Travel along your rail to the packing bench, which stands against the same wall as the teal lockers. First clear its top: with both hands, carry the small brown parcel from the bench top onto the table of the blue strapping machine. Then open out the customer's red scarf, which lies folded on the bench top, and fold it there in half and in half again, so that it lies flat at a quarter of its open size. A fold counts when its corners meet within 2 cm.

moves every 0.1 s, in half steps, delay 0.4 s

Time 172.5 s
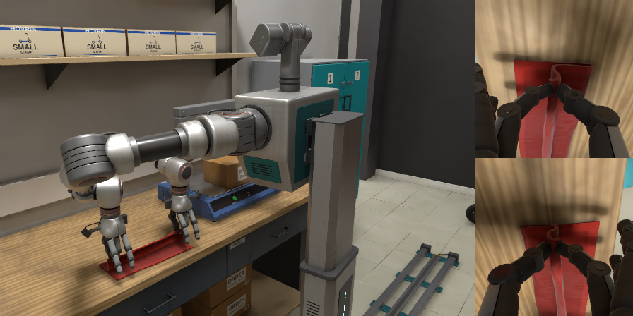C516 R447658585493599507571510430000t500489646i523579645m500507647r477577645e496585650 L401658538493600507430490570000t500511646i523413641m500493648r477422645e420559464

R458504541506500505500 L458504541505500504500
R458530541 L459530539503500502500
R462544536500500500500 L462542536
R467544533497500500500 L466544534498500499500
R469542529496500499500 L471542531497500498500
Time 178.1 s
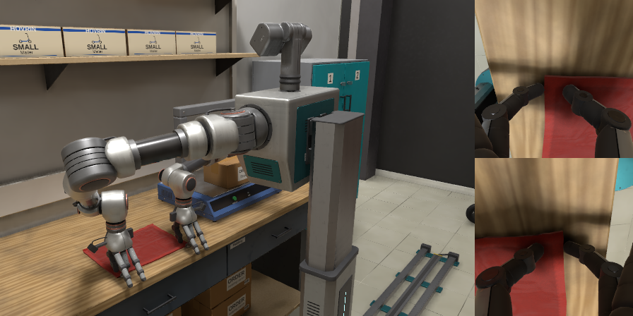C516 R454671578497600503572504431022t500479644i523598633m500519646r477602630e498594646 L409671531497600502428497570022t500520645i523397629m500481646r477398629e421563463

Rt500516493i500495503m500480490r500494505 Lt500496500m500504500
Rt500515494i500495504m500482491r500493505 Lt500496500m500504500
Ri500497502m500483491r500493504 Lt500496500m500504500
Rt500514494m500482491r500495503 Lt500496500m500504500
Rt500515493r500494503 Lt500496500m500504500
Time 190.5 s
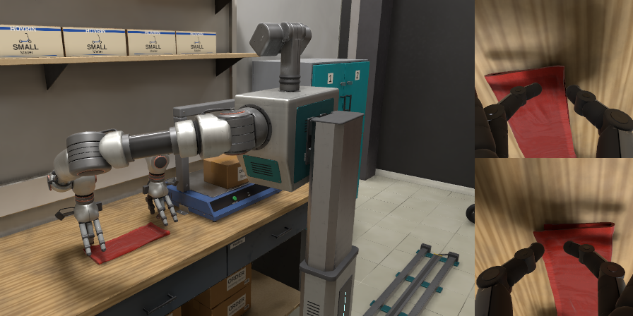C516 R424656614489599511568516429022t500479645i523602629m500519647r477603629e497580656 L373659564495599509449489586028t500524645i523402633m500478647r477398629e410564492

R546472513503512500500 L502502494500532500500
R547472511503512500500 L502502494500534500500
R547470511503514500500 L502502494500534500500
R546470513502514501500 L504502495501534498500
R546472513502512501500 L504502495501534498500
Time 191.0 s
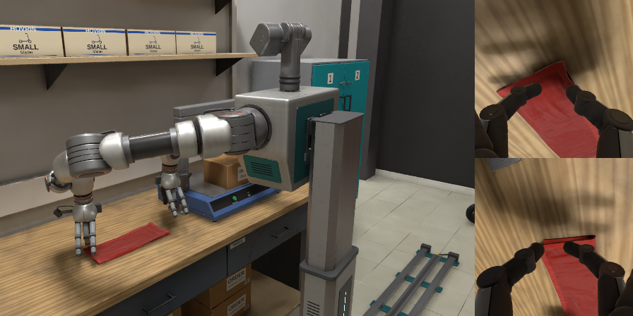C516 R437648617489598515559519421022t500479645i523602629m500519647r477601631e502576667 L374660563498599510479490597028t500524645i523398630m500478647r477398629e411566491

R546472513503512500500 L504502495502532501500
R547472511503514500500 L502502497502532501500
R547472511503514500500 L502502497500534500500e500498500
R546472513503512500500 L504502495500534500500
R546472513503512500500 L502500497500534500500
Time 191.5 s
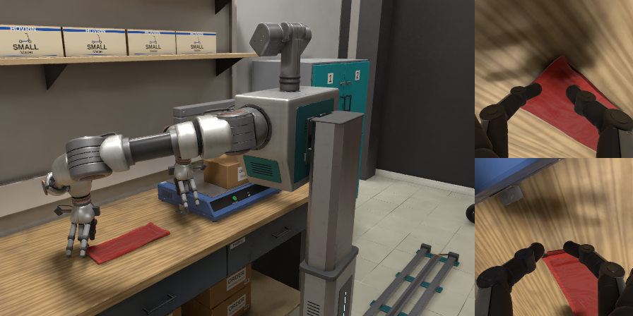C516 R449640620489598518549521416022t500479645i523602629m500519647r477601631e507573674 L375660561502599511509489599028t500524645i523398629m500478647r477398629e411567490

R546472513503514500500 L504502495500534500500
R546472513503514500500 L504502495500532500500
R545472510503512500500 L502502494500532500500
R541476509502512501500 L501502496501530498500
R534478509500510500500e513484513 L502502497501524498500
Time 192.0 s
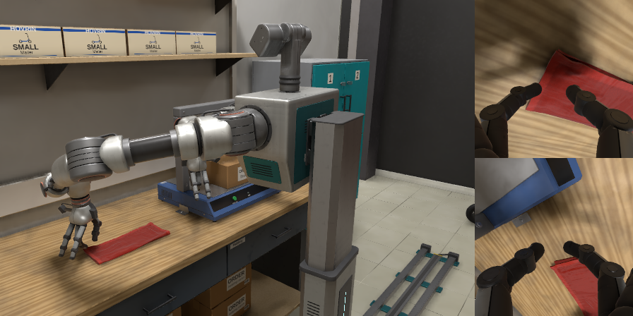C516 R463631624490597522537524410022t500479645i523602629m500519647r477601631e513569683 L376661560505599510543489589028t500524645i523398629m500478647r477398629e411567489

R524484508501506498500e507478508 L501500498500518500500
R515492504501504498500e502480504 L501500498500512500500
R507496501e502490504
Re498492499
hold
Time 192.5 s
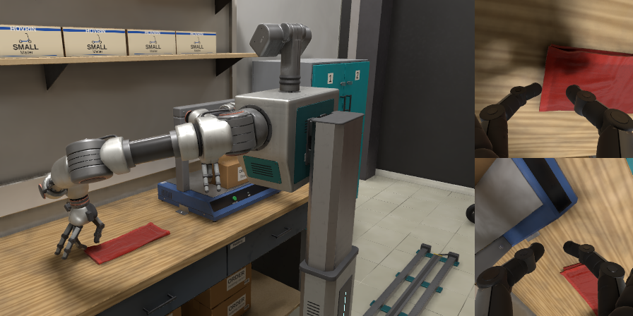C516 R474624627492597524527526407022t500479645i523602629m500519647r477601631e517564687 L377661559508599509566488574028t500524645i523398629m500478647r477398629e411568490

hold
L503500505499504502500t500498500m500503500
L507500513499510502500m500504499
L514500524500516500500t500492498i500504503m500512496r500504503
L520500533500522500500t500499500i500499500m500501500r500499500
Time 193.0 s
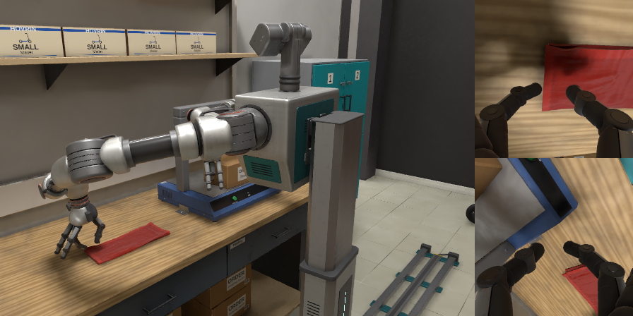C516 R475624628493597525526526407022t500479645i523602629m500519647r477601631e517562687 L377661559509599509569488572028t500524645i523398629m500478647r477398629e411568489

L525502540500528503500t500494498i500502502m500507498r500502502
L528500545500532503500t500501501i500498498m500496502r500498499
L530500546499532502500i500499499
L530500546499534502500m500495502
L529500548500534503500e496494538
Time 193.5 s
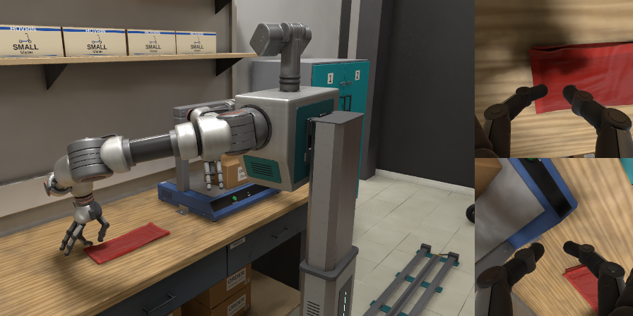C516 R475624628493597525526526407022t500479645i523602629m500519647r477601631e517562687 L380661565509599507578489561017t500520644i523399630m500485645r477398630e410568495

L529500548500532503500
L529500548500532503500
L530500546500534503500
L530500546500534503500
L529500548499534502500
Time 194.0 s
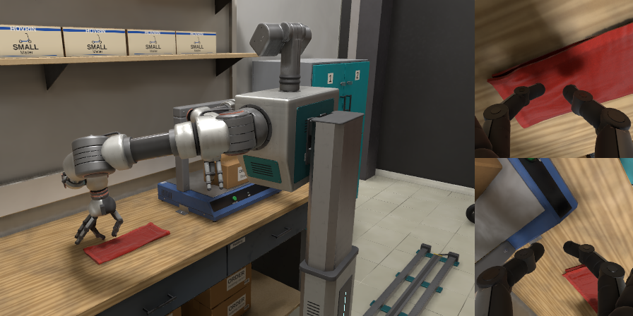C516 R475624628493597525526526407022t500479645i523602629m500519647r477601631e517562687 L389661578508600504594491533021t500520645i523398629m500481647r477397629e409568505

L529500548499532502500
L530500546500532503500
L530498546500534503500
R500500500 L529498548500534503500
L529500548500532503500
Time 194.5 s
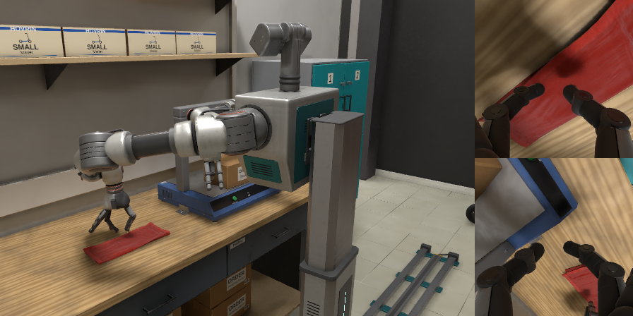C516 R475624627493597525526526407022t500479645i523602629m500519647r477601631e517562687 L397661591507600501600493501021t500520645i523398629m500481647r477397629e409569517

L530502546499532502500
L530500546499534502500
L530500546500534503500
L526500541500530503500
L521500534502524501500
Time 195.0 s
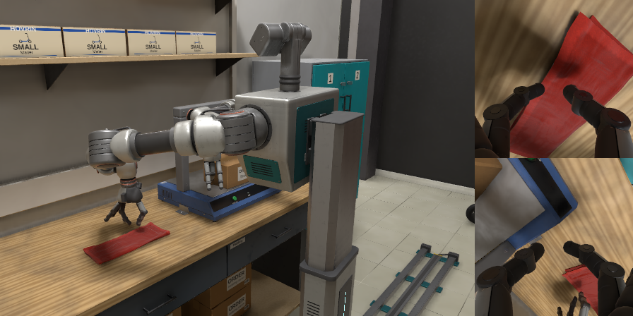C516 R475624628493597525526526407022t500479645i523602629m500519647r477601631e517562687 L405661604504600500595496470021t500520645i523398629m500481647r477397629e411570530

L516500525500516500500
L510500516500510500500
L505500506500506500500
hold
hold
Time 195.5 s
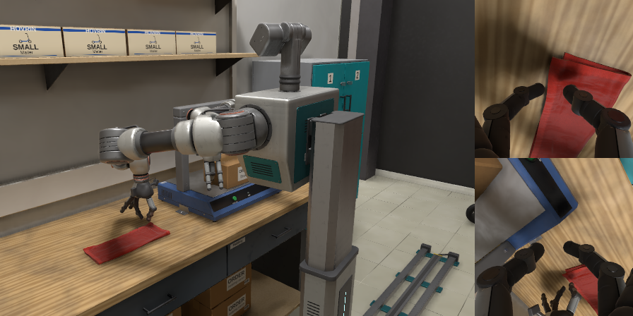C516 R475624628493597525526526407022t500479645i523602629m500519647r477601631e517562687 L412661615502600499583497445021t500520645i523398629m500481647r477397629e414571540

L504510498
L505522497
L506532495
L505534497
L504528498
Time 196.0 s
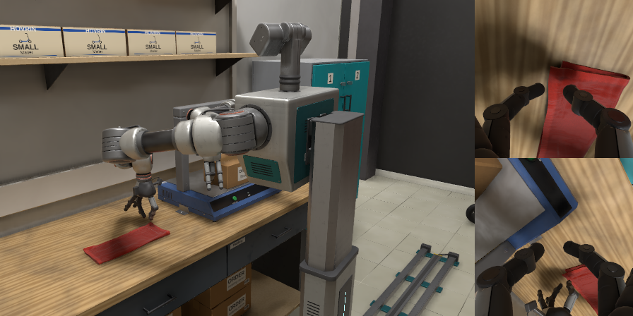C516 R475624628493597525526526407022t500479645i523602629m500519647r477601631e517562687 L413661616502600498581497441021t500520645i523398629m500481647r477397629e415572541

L500518500
hold
L500502500
hold
hold
